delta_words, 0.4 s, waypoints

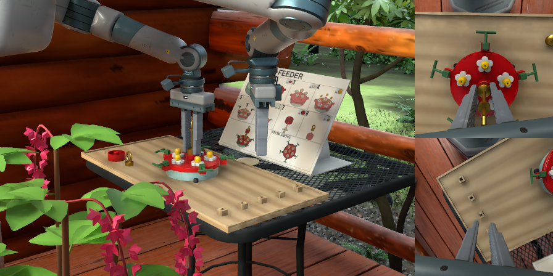R 132 412 1382, 1 100 1, -3 -1 100, 22. L -42 479 1601, 0 100 0, -74 0 67, 27. Camera 1292, 0 27 96, 100 0 0

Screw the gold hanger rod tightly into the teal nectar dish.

R right 0 L down 2 cw 8 close 12
